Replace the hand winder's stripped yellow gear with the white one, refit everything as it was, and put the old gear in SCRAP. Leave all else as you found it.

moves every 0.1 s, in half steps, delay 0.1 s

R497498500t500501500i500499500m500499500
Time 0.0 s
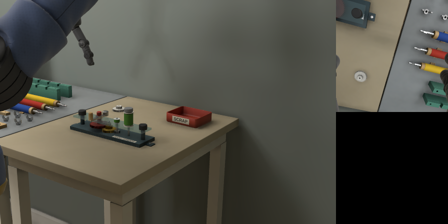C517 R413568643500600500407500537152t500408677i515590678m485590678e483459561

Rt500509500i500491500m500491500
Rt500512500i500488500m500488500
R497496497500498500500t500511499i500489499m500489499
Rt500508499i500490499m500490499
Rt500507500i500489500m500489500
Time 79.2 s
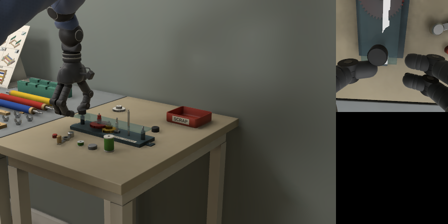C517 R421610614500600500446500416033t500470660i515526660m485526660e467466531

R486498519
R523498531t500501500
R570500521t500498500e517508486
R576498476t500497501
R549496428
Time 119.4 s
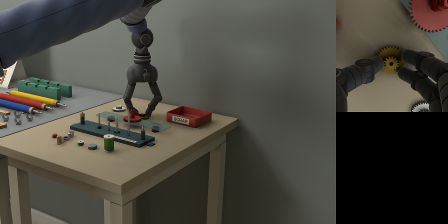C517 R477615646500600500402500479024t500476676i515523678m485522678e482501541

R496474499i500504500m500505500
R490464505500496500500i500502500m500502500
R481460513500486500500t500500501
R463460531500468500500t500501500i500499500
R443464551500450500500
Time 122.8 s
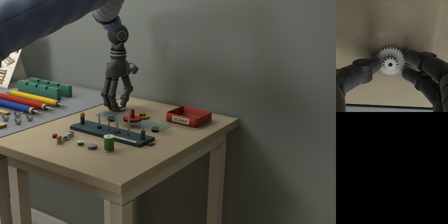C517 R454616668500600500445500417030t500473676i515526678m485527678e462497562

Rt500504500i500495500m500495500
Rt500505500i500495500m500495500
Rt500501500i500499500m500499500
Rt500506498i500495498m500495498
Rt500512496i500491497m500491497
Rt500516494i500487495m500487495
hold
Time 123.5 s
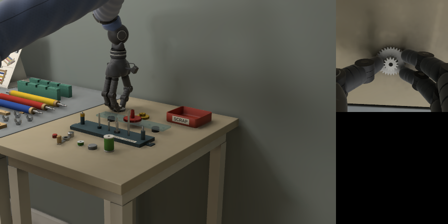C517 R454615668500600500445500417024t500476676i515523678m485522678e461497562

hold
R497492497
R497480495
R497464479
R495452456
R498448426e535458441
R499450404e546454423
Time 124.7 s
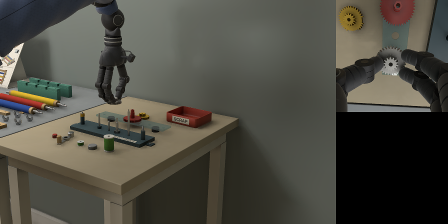C517 R453598629501600501445501416024t500476676i515523678m485522678e480480527

R497480384e540482405
R496488388e538492411
R497498400e534500421
R498512429e527508447
R499520459
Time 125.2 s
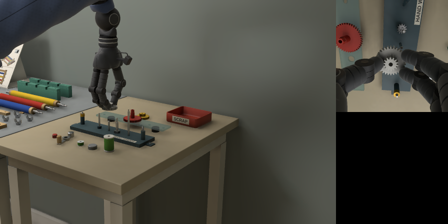C517 R453596602500600501445501416024t500476676i515523678m485522678e489477504

R497526482
R497526495
R497520500499498502500
R497512500
R497502497500500500500
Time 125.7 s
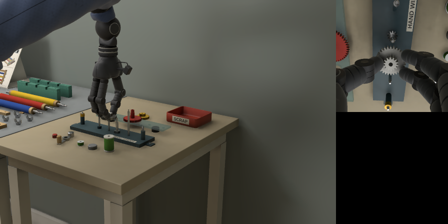C517 R453603600499600500446500416024t500476676i515523678m485522678e491481504

hold
R497496500
hold
hold
hold
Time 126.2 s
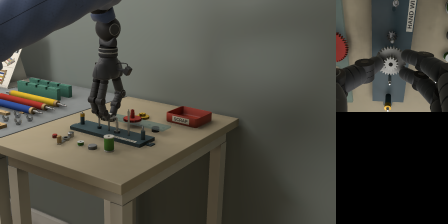C517 R453603600499600500446500416024t500476676i515523678m485522678e491481504

R498502499503498500500
R497506497504496501500
R494506498502496501500
R494504500
R497502500
R501502498
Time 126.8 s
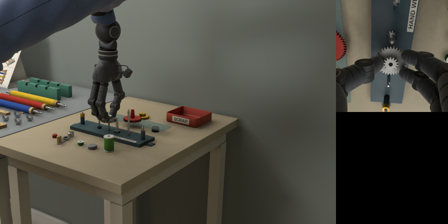C517 R453604600499600501448501415024t500476676i515523678m485522678e492482503

R502502501
R499500504
R496500502
R496504499
hold
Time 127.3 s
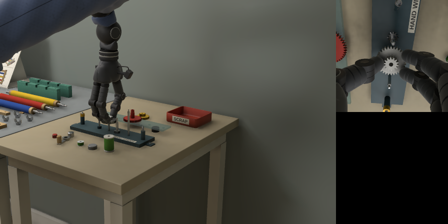C517 R453605600499600501448500415024t500476676i515523678m485523678e492483504

hold
hold
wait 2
R497504500
R497510500
R498518499e505510504
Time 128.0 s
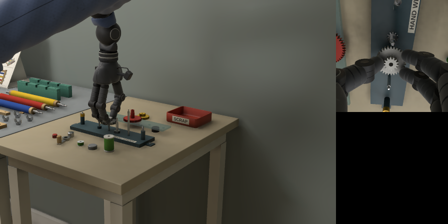C517 R453607600499600501448500415024t500476676i515523678m485522678e493484504

R498522499
R497518500
R497512500
hold
R496500499
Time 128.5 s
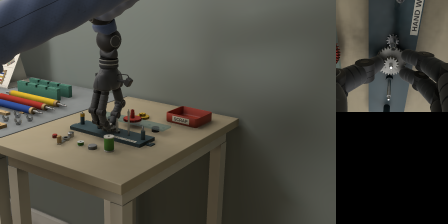C517 R453612600499600501448500415024t500476676i515523678m485523678e493486505

hold
R497498500
hold
R498500499
R498504499
hold
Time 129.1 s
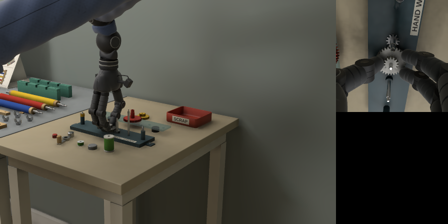C517 R453612600499600501448500415024t500476676i515523678m485522678e494486505

R497500500
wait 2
Rt500514495i500489496m500490497
Rt500506497i500495498m500496498
Rt500498500i500502500m500503500
R497496500t500495500i500504500m500505500
R497486500t500494500i500505500m500506500
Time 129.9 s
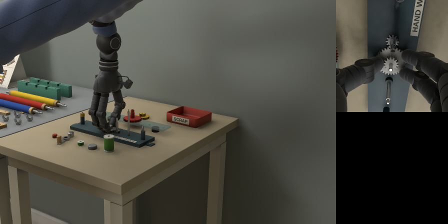C517 R453613600499600501448500415025t500476676i515524678m485523678e494486506

R497474500t500503500i500496500m500497500
R497462500t500504500i500495500m500496500
R493456502
R477456514t500504500i500496500m500496500e484476510
R455462530t500504499i500496499m500497499e473476535
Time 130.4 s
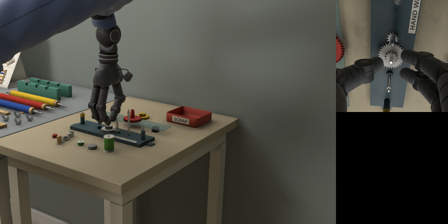C517 R452605600499600502447501415023t500476676i515522678m485523678e491481505

R430472548498502499500t500515495i500488496m500489496e463482564
R415480558497504497500t500502500i500498500m500498500e457488580
R416494557t500508497i500493498m500493498e459496581
R430506548t500494503i500505502m500503502e467506569
R454514529500502500500m500503502
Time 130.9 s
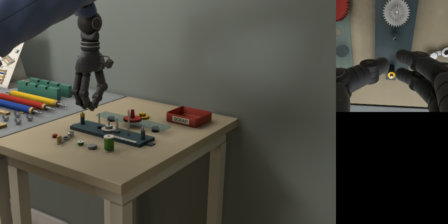C517 R434600614500600500446500416006t500486674i515514676m485515676e481478524

R474516515
R489508506
hold
hold
hold
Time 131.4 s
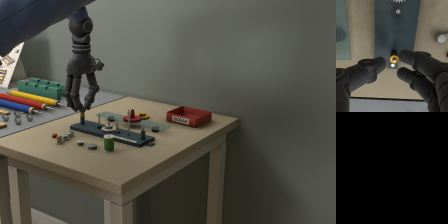C517 R429603617500600500445500416016t500480676i515519678m485519678e479479528

hold
R498510499
R498522499
R497528500
R497524500
R497514500
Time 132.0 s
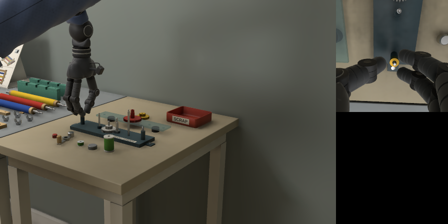C517 R429608617500600500445500416016t500480676i515519678m485519678e481483529

hold
hold
Rt500504500i500496500m500496500
Rt500505500m500495500
Rt500505500i500495500m500495500
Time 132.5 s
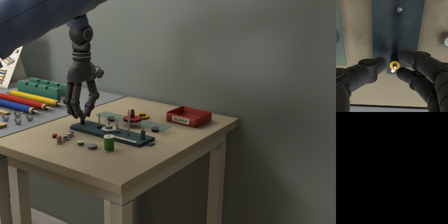C517 R430609617500600500445500416011t500483676i515516678m485516678e481483529

Rt500505500i500495500m500494500
Rt500505500i500495500m500495500
Rt500505500i500495500m500494500
Rt500501499i500499499m500499499
Rt500503498i500497498m500497498
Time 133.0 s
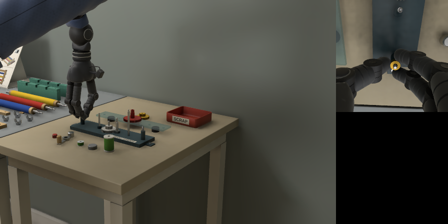C517 R430609617500600500445500416002t500487677i515512679m485511679e481483529

Rt500504498
hold
Ri500497499
hold
hold
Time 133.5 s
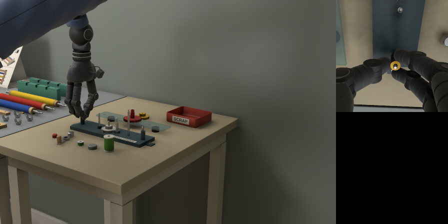C517 R430609617500600500445500416001t500488676i515512678m485510678e481483529

R497486497
R497472497
R500462497
R505458494t500503499m500499500e496478483
R526460483e506478466
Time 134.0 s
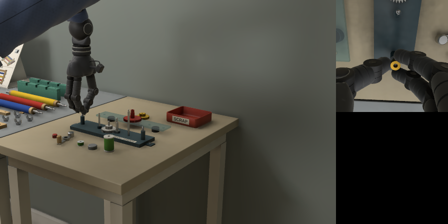C517 R430602616500600500445500416001t500488676i515512678m485510678e480479527

R550466469e520486446
R575478454e536496428
R588492444e541506422
R579512449e538514435
R558526460
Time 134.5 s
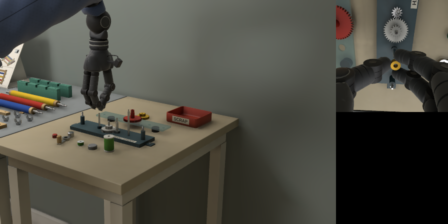C517 R449599604499600500445500416001t500488676i515512678m485511678e488478508

R532532478m500498499
R512528492
R501520498
R497512497t500504498
R497504497
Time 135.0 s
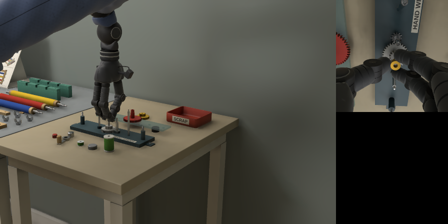C517 R454606601500600500445500416001t500488676i515512678m485511678e491482506

hold
Rt500503499
Rm500497499
hold
hold
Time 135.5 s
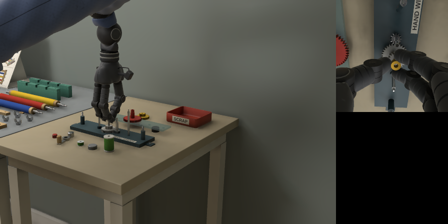C517 R454606601500600500445500416001t500488676i515512678m485510678e491483506

hold
R494498500
hold
hold
hold
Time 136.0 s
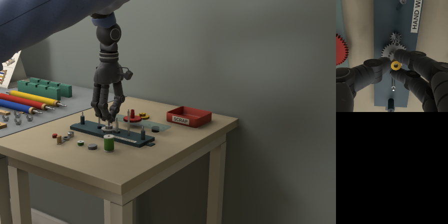C517 R454606601500600500445500416000t500488676i515512678m485510678e491483506

R499502502494500500500
R497506503490500502500
R497510503
R499510502497500500500
R498506499
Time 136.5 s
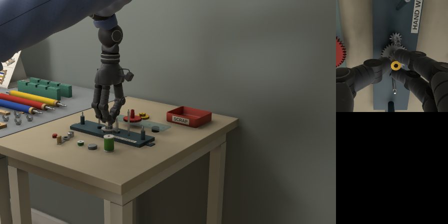C517 R454609602499600495445495417000t500488676i515512678m485510678e491484510

hold
hold
R497502500
R497504500
R497502500
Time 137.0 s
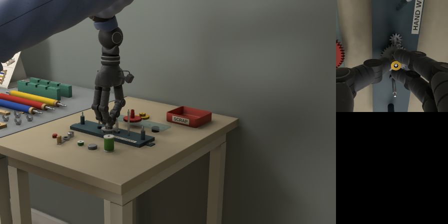C517 R454610602499600495445495417000t500488676i515512678m485509677e491484511

hold
hold
Rt500502499i500498499m500499500
Rt500498500i500501500m500504501
Rt500493500i500505500m500509501
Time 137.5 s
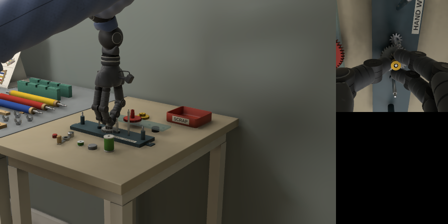C517 R454610602499600495445495416001t500487676i515513678m485509677e491484511

R497500500500498500500t500492500i500506500m500510501
Ri500506500m500510501
Ri500506501m500509502
R497486497i500506501m500509502
R496474499t500496500i500509501m500511501
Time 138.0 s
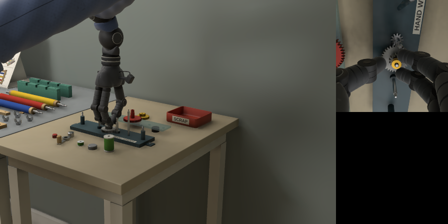C517 R454609602499600495446495416018t500480676i515520678m485520678e491484510

R499460504t500487500i500513500m500512500e491476492
R505452512501502498500t500480501i500518500m500517500
R521450531t500478500i500520500m500519500
R535458551503500500500
R552474571504500498500
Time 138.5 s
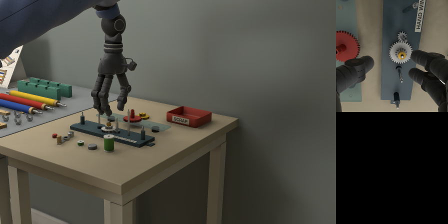C517 R458598608499600496445496416064t500456677i515542678m485542678e487479511

R557490578505500497500e485508542
R549506569e487514542
R535518551504500498500e495520536
R518532529504500498500
R506538511
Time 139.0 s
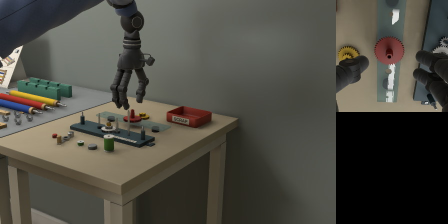C517 R470601624499600499445499416069t500453676i515545678m485545678e485482520

R500536500
R497528497
R496514499
hold
hold
